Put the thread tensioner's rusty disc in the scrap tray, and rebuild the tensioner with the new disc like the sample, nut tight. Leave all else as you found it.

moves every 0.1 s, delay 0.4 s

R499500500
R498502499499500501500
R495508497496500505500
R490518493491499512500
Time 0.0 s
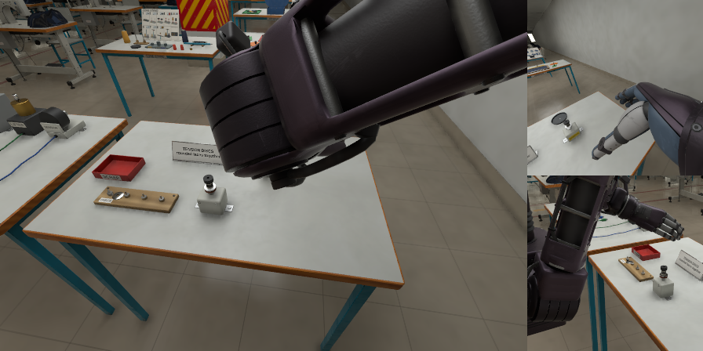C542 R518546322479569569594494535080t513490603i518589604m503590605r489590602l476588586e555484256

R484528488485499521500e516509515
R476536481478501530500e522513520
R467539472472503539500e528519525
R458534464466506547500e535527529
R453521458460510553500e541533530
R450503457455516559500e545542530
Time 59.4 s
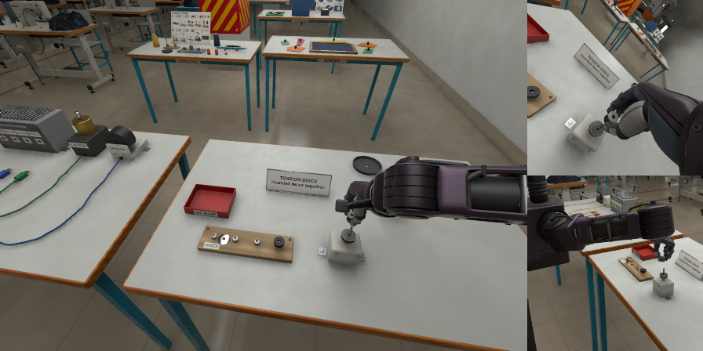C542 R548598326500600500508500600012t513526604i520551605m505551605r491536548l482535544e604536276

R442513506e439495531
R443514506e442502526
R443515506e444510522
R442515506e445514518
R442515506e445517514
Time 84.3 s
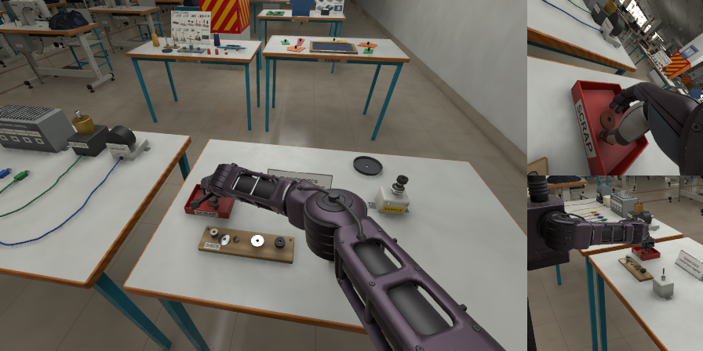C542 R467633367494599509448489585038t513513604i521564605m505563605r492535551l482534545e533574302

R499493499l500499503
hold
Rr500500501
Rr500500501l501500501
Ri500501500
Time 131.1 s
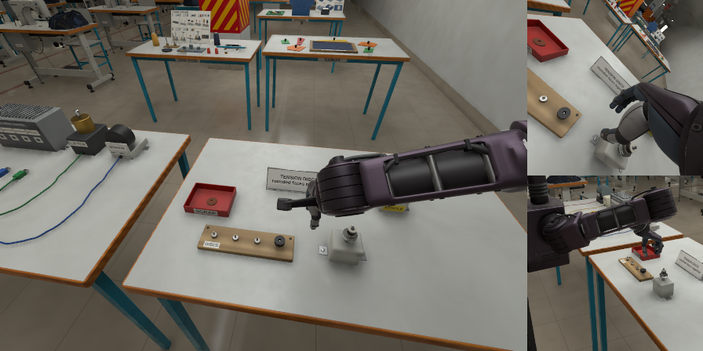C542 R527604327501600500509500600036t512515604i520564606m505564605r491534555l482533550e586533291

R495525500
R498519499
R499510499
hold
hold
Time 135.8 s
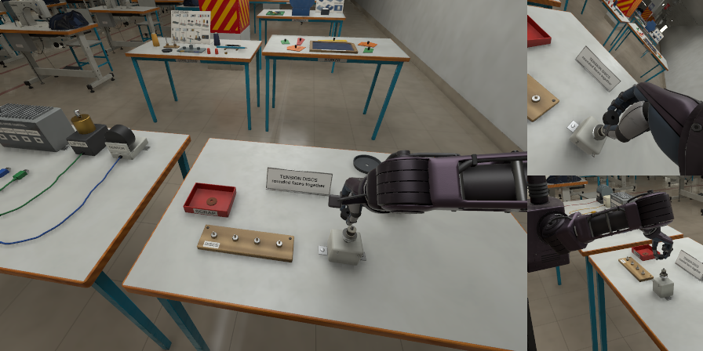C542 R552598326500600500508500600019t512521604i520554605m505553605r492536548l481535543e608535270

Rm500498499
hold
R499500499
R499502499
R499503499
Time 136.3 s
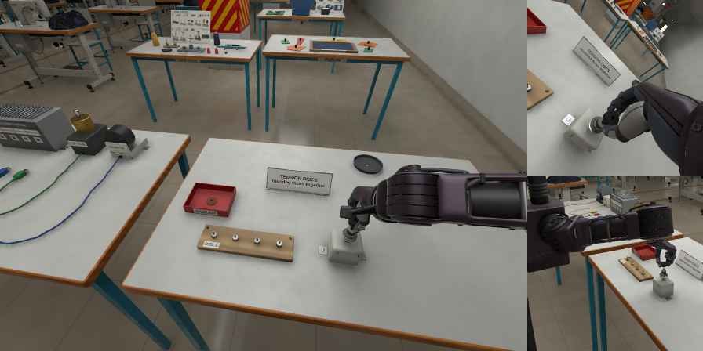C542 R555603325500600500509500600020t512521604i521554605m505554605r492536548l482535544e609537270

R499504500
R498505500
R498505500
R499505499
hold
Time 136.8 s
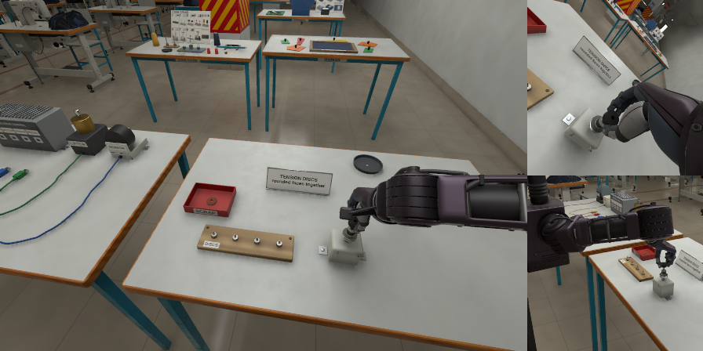C542 R555604325500600500509500600020t512521604i521554605m505554605r492536549l482535544e609538271

R499501499
hold
Rt501507499i499495499
Rm500497499
R499499499500510500500t501509498i498493498m500496498
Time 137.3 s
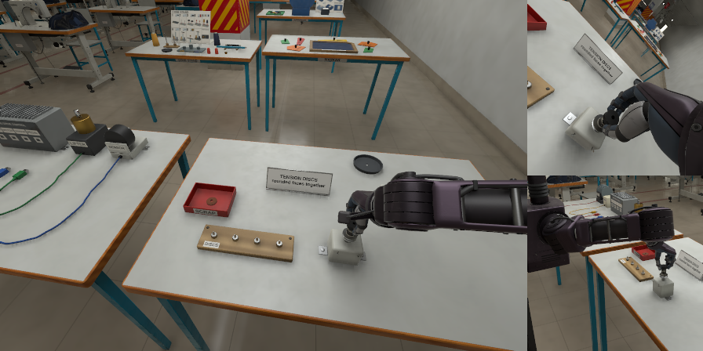C542 R554606325500600500509500600020t512521604i521555606m505554605r492536549l482535544e609539271

R499500499500529500500t501510498r500500499l500500499e484495520
R498500499500544500500e468480532
R498500499500550500500t502511498i499492498m500495499e452464536
R498500499500551499500r500500499e441456533
R499499499499552499500t503511497m500494498e436457527
R499500499499552499500e435463520
R499500500500551500500e440473515
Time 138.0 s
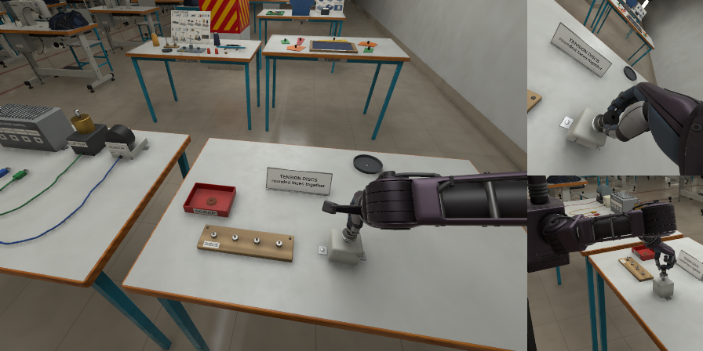C542 R554606325499600500548500587019t511522604i520554606m505554605r492536548l482535543e597532282

R499499500501542500500t502506499i499496499m500497499e455485510
R499499500500527500500t500501500i500501500m500500501
R499499500500501500500t500498500i500503500m500502500
R499499499500471500500t500496500i500505500m500504500
R499499498500449500500t501495500i500507500m500506500r500500501l500500501
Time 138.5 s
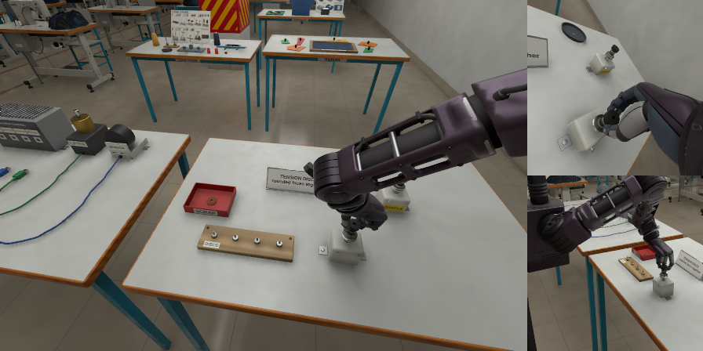C542 R555606325500600500597500526019t511522604i521554606m506554605r492536547l482535543e573518290

R499499498500441500500t501496500i500504500m500505500r500497503l501498502e538496480
R498500498500440500500t501500500m500503500r500498505l500499504e558514477
R498500499500440500500t501501500i499500500r500499503l500499503e574533471
R499500499500441500500r500500502e578545463
R500500500500441501500m500499500r500500502l500500501e569549457
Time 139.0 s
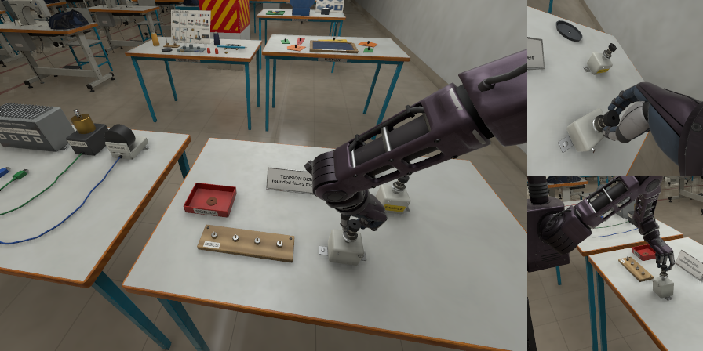C542 R555606325500600500592500540028t511518604i521559606m506558605r492536547l482535543e571514289

R500499500501443501500l500500501e552543458
R500500500501446500500r500500502l500500501
R500500500500452500500r500500502l500500501
R499499501500458501500l501500501e503493490
R499498502501464501500l501500502e504504495
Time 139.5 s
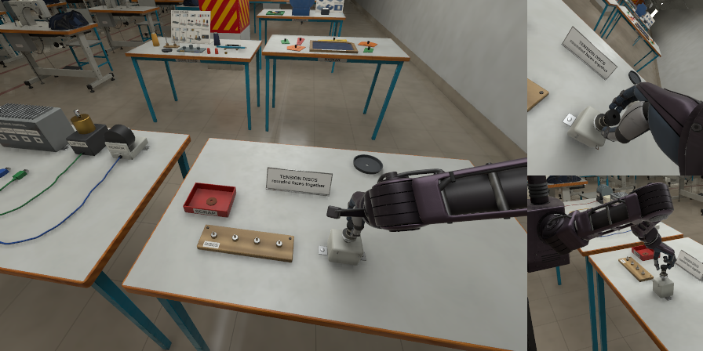C542 R554607325500600499502501600030t512518604i520561606m506561605r492534553l482533547e608533270

R500499501501467500500r500500501e508520497
R500500500500464500500e510533499
R499501499500458500500e505536506
R499500499500453500500
R498499499500447500500
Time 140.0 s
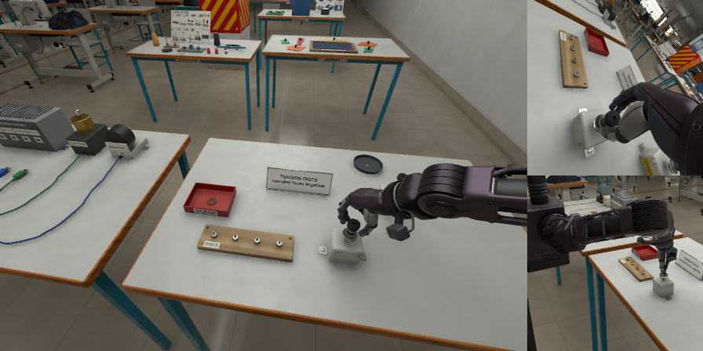C542 R554606325500600500433500574030t512518604i520561606m506560605r492534555l482533549e612536264

R497499499500445501500t500505500i500494500m500495500
R497499499500457501500
R499500499500479501500t500505500i500493500m500494500
R500500499500511499500t500499500i500493500m500494500e506496491
R500500499500539499500t500501500i500497500m500499500
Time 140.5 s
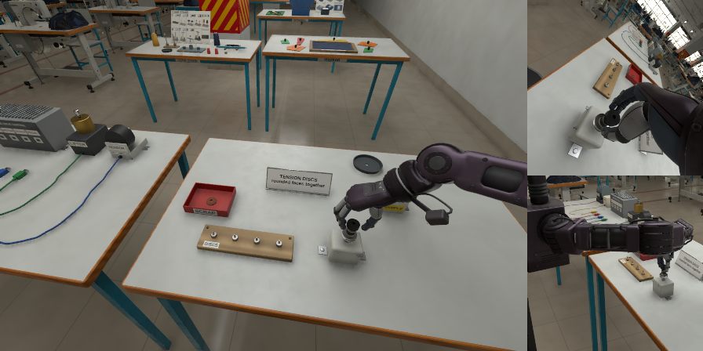C542 R554606325501600500400501505030t512518604i520561606m506560605r492534556l482533550e609549273

R500500499501553499500t500506499i500497499m500497499r500500499
R501500500501554500500t501511498i499495498m499495498r500500498l500500498e515486472
R500500500501549500500t501513497i499493498m499493497r500500497
R499500500500545500500t501510497i499493497m499492496
R499500499500541500500r500500498l501500498e505498490
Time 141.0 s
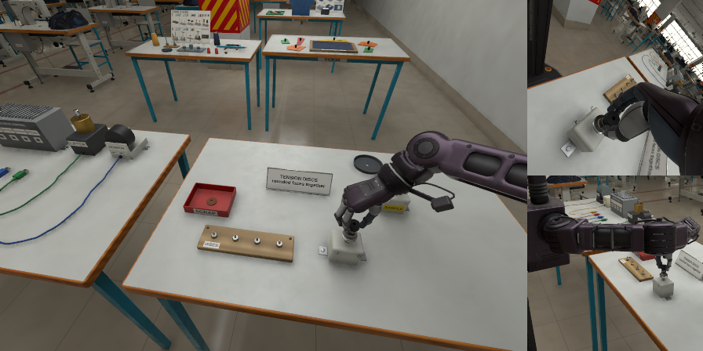C542 R554606325500600499401501510022t512520605i520554606m506556606r492534556l482533550e612548269

R499500499500542500500m500492497r500500498e505513495
R500499499501546500500r500500498l500500498e502519501
R500499500501551500500r500500498l500500498
R500499500501556500500
R499499500501559500500i498493498r500500498l500500498e475488537
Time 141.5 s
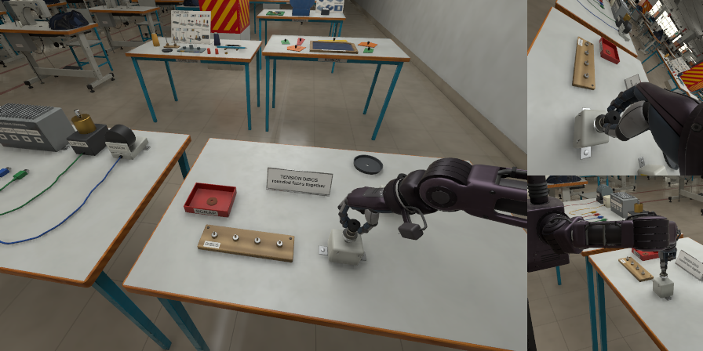C542 R554607325501600499438501578019t513523604i521554605m505556605r492534552l483533547e615545263

R498499499501560500500e461466545
R498499499500559499500e443442546
R500499498500560499500r499501499l500501499e431437540
R501498498500561498500e428449532
R501498498500561499500e438467523
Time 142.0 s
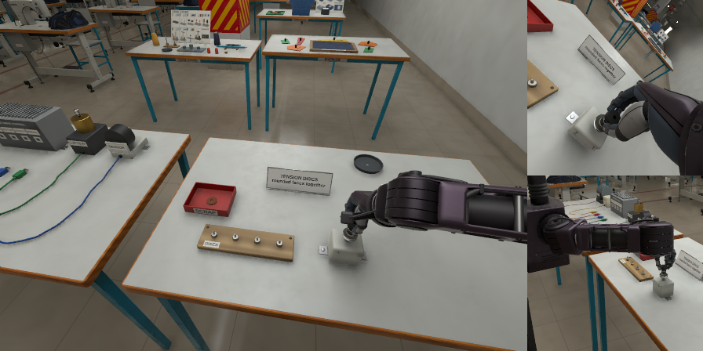C542 R554606325499600499525501597019t513523604i521554605m506556605r492533549l482533544e606542276

R500498498500556499500t499507498i499495499m500495498e450482517
R499498498500539500500t500502500i500499500m500499500e468491510
R498498498500521500500t500499500i500502500m500502500
Rt500497500i500504500m500504500
R499499498500502500500t500497500i500504500m500504500
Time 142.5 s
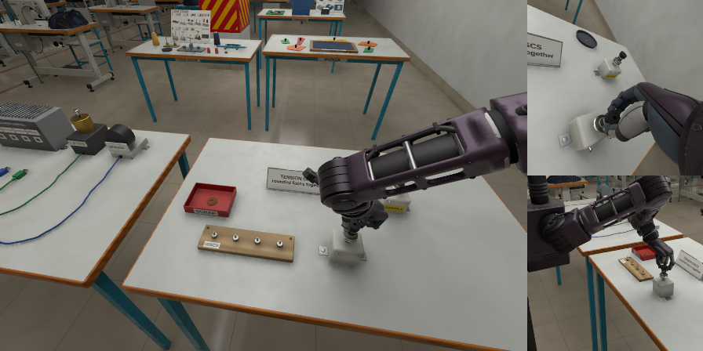C542 R555607325500600500596500528019t514522604i520554605m506555605r491534548l482534543e575521291

Rm500503500
Rt500499500i500502500m500502500r500500502l500500501
Ri500502500r500499504l500499503
R498500499500485500500r500500503e494488495
R499500499500463500500t499499500r500500502l500499504
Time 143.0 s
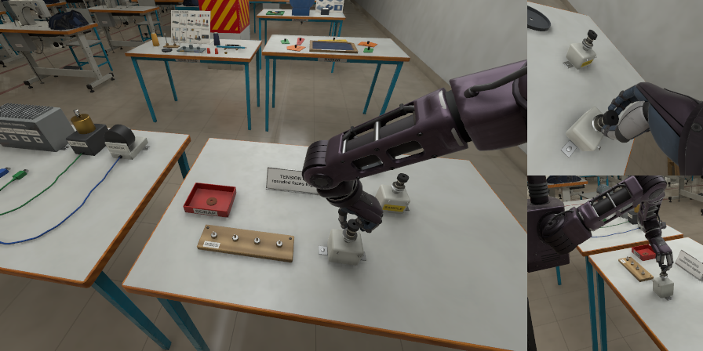C542 R554606325500600500600500500027t513519604i520558605m506560606r491534548l482534543e571520293

R499499499500446500500r500500502
R499499499500440500500l501500503e539498480
R499500499500441500500r500500502e558516476
R499500499500440501500r500500502e572534469
R499500499500441501500l500500501e575546461
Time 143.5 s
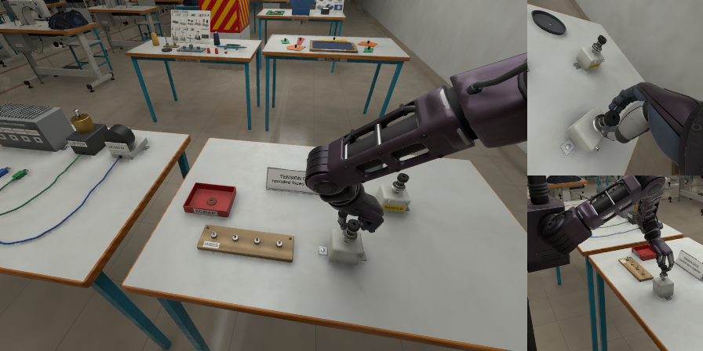C542 R555606325500600500595500532029t513518604i520560605m506561606r491534552l482533547e574516289

R500499499501441501500e564550456
R500499500501444500500r500500501e549543458
R501499500501448500500
R500500500500452500500
R499499501500458501500
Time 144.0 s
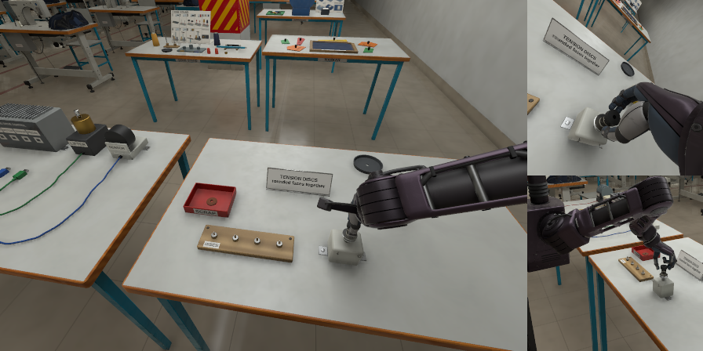C542 R554607325500600498530502595030t512518604i520560605m506561606r491534555l482533550e599527277

R499499502501462501500e504506496
R499499501501465500500e507521498
R500501500500461500500e507534502
R500500499500456500500
R499500499500450501500
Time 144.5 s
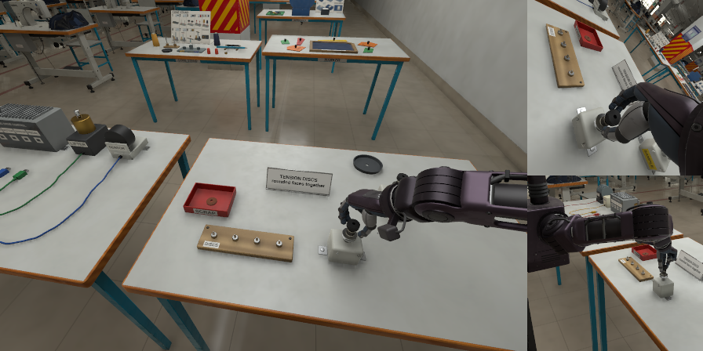C542 R554607325500600499441501580030t512518604i520560605m506561606r491534555l482533550e612536264

R498499499500445500500
R497499499500447501500t500504500i499495500m499494500
R497499500500462501500
R498500499501487500500t500504500i500494500m500494500
R500500499501521499500t500499500i500494500m500494500
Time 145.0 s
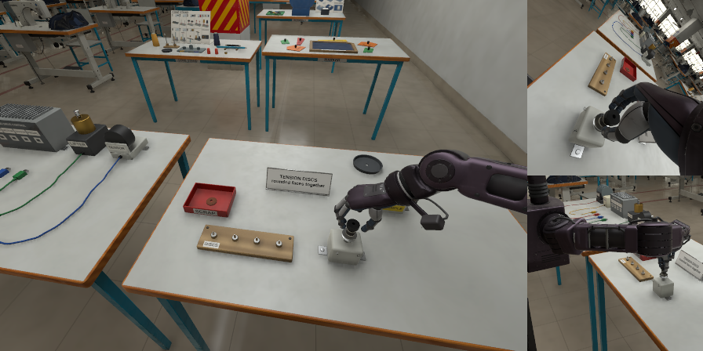C542 R554607325500600500402500519030t512518604i520560605m506561606r491534555l482533550e611549271

R500500498500545499500i500494500m500494500e519490471
R500499498500554500500t501504499i499498499m500497498
R500500499500553500500t501512498i499495498m500494497r500500498l500500498
R501500500500549500500t502518496i499493497m500491495
R500500500500544500500t501516495i499491497m499489495r500500497l501500498e506492487
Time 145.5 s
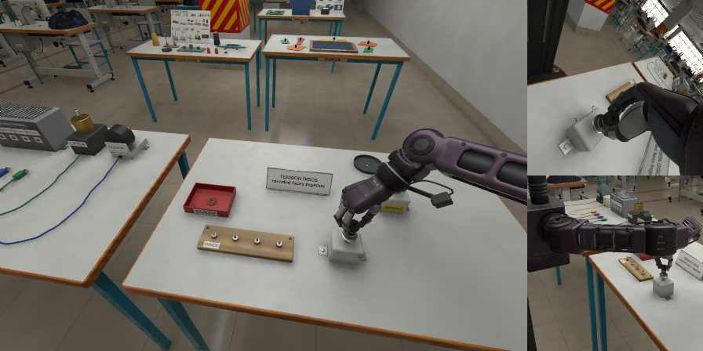C542 R554607325500600500400500497022t512520604i520554606m505555606r491534555l482533550e611550271

R499500499501543500500t501514496m499488495l501501498e505506492
R499500499501545500500r500500498
R500499500501550500500r500500498l500500498
R500499500501554500500i498491497r500500498l500500498
R500499499501557500500e480498531
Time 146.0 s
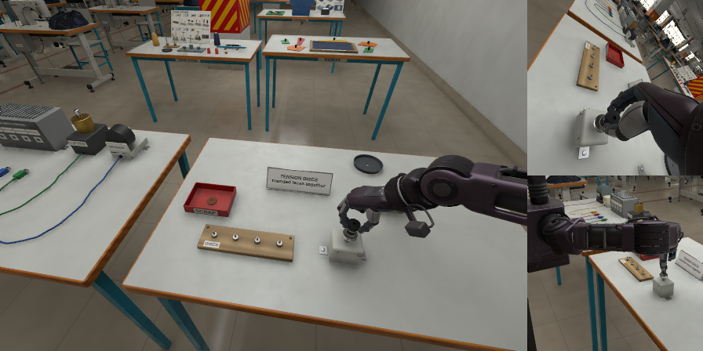C542 R554607325501600499431501572018t513523604i521553605m505556606r492534553l482533548e615546263

R499500499500560500500r500500498l500500498e468480542
R498500499500560499500e451453548
R499499498500560498500e435437545
R500499498500561498500t501514496r500501498l500501499e428441537
R501499498500562498500e431458528
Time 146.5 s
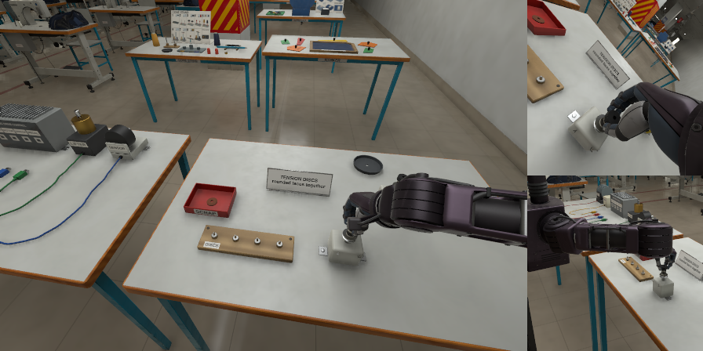C542 R554607325499600499514501599018t513524604i521553605m505556606r492534550l482534545e608545274

R501499497500561499500m500489496r500501499e441473520
R500499497500548499500t500507498i499496499m500495498e458486513
R499498497500530499500t499500500i500501500m500501500r500499501l500499501
R499499498500499500500t499498500i500502500m500503500e486488499
R499499498500468500500t499496500i500504500m500504500e499483490
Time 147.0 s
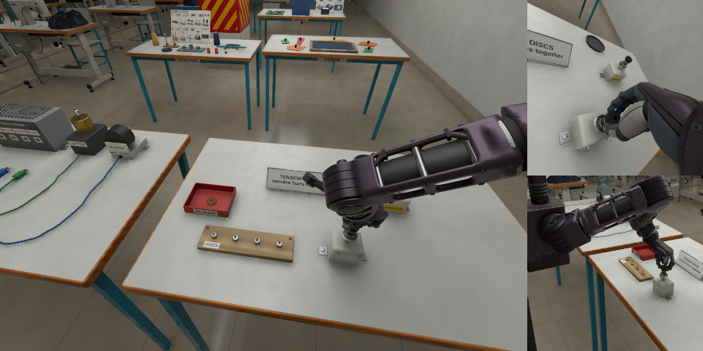C542 R554607325500600500593500537018t513523604i521553605m505555606r492534548l482534544e577522290

R499499498500448500500i500504500m500504500
R499499498500441500500e540499480
R500500499500440500500e560517475
R499500499500440500500i500502500r500500503l500500501e573535469
R499500499500440500500i499502500l500500503e574546461
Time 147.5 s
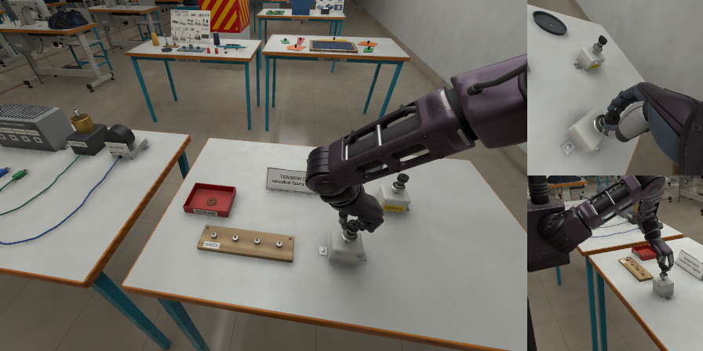C542 R554607325500600500598500522023t513521604i521556605m505558606r492533549l481534544e571517290

R499499500500440501500r500499503e565549456
R500499500501443501500r500501503e548542458
R501499500501447500500r500500503l501499503
R500500499500453500500r500501503
R499499501500458501500l501500501e504497491
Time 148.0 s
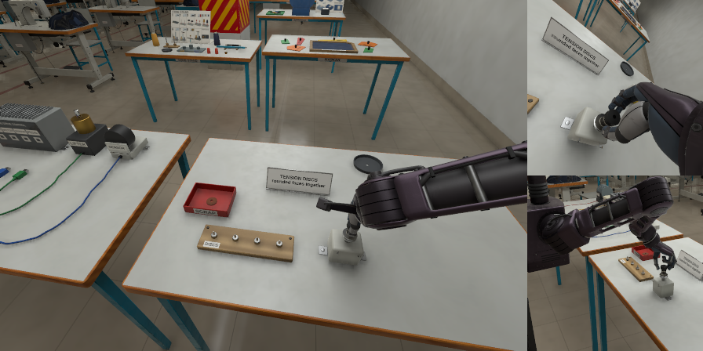C542 R554607325500600499521501598029t512518604i520560605m505561606r492533551l481533546e604531273

R499499502501463501500l500500501e505508495
R500499502501464500500m500500499e507521498
R500500500500461500500e506533503
R499500499500456500500
R498500499500451501500
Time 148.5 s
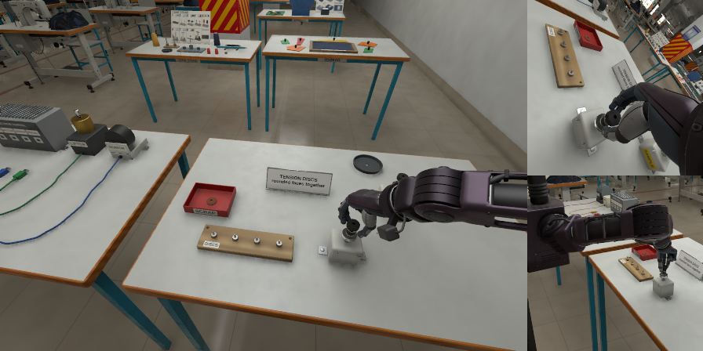C542 R554607325500600499440501580029t512518604i520561605m505561606r492534555l482533549e612537264

R498499499500446500500
R497499499500447501500t500504500i500495500m500496500
R498500499500464501500
R499500499500487500500i500495500m500496500
R500500499501521499500t500499500i500495500m500496500
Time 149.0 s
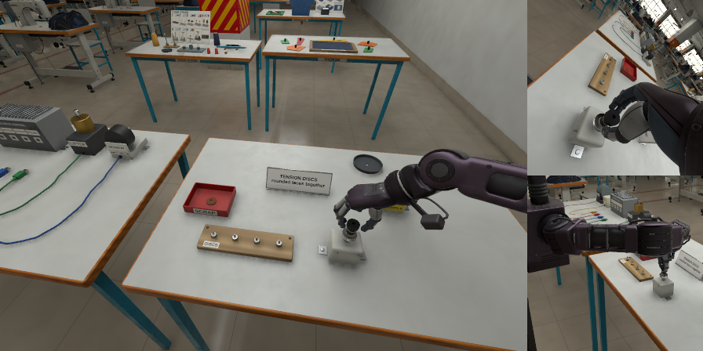C542 R554606325500600500402500519029t512518604i520561605m505561605r492534555l482533550e611549271

R499500499501545499500t500498500i500495500m500496500e518491473
R500499498500554500500i499500500m500496500
R500499499500552500500t501505499i499497499m500498499
R500500500500549500500t501512498i499494498m500495498r500500498l500501498
R499500500501544500500t502518495i499490497m499491496l501500498e505492488
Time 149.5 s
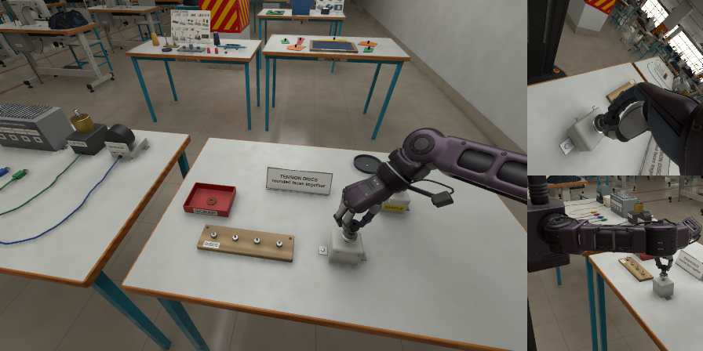C542 R554607325500600500400500498022t512520604i520555606m505556605r492534555l482533550e611550271

R499500499501542500500r500500497l501500498e505503491
R499500499500545500500t501515496i498489497m499490496l501500498e503512498
R500499500500549500500r500500498
R500499500501555500500m500489496r500500498l500500498
R500499500501558500500r500500498l500500498e481494531
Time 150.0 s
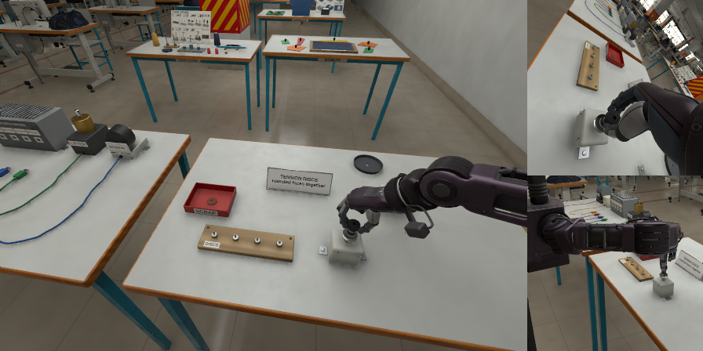C542 R554607325501600499432501573018t513524604i520554605m505556605r492534554l482533548e615546263

R499499500500560500500e468477542
R498500499499560499500m500490496r500500498l500501498e451452548
R499500499500560499500e435437545
R500499498500560499500e429441536
R501499498500561499500t501516495r500501499l500501499e433458527
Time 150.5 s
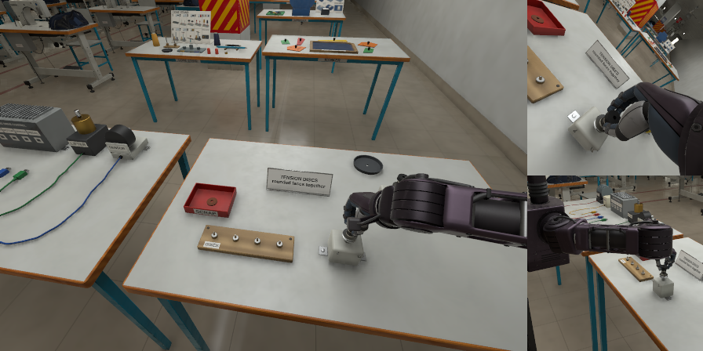C542 R554607325499600500514501599018t513524604i520554606m505556605r492534550l482533545e608545274

R500499498500560499500t501515495i498491497m499491497e443476520
R500499497500549499500t500507498i499496499m499496499e458487514
R499499497500530500500t499500500i500501500m500501500r500499501l500499501
R499499497500513500500t500498500i500502500m500503500
Rt500496500i500504500m501505500e496499501
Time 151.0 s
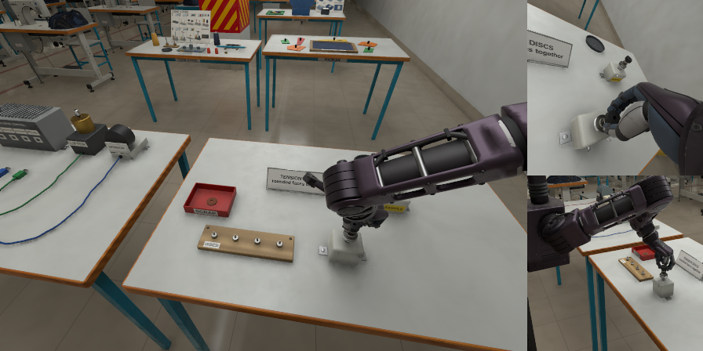C542 R555607325500600500593500538018t513523604i520553606m506556605r492534549l482534544e577522290

Ri500504500
Rt499498500
Ri500504500m500501500r500500501l500500501
R499500500500495500500m499500500r500500503l500499503e499496498
R499500500500475500500i500501500e499486492
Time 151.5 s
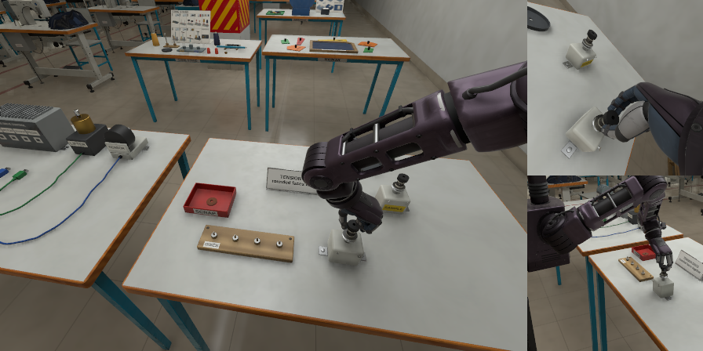C542 R554607325500600500600500500026t513519604i520557606m506559605r492533549l482534544e570520293

R499499500500454500500l500500503
R498499498499442500500r500500502l500501502e530492481
R499499498499441500500l501500501e551508478
R499500499500440501500r499500503l501500502e568526472
R499500499500440501500e576540464
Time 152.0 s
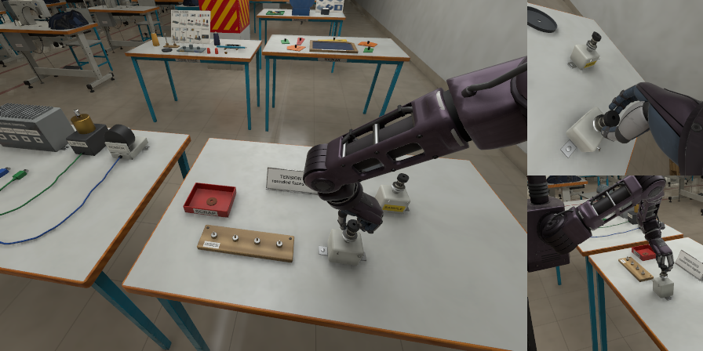C542 R555607325500600500598500522030t513518604i520561606m506561606r492533552l482533547e571516290

R499500499501440501500e571547457
R499499500501441500500e558548456
R500499500501446500500
R500500500500450501500
R499499501500455501500e507497486
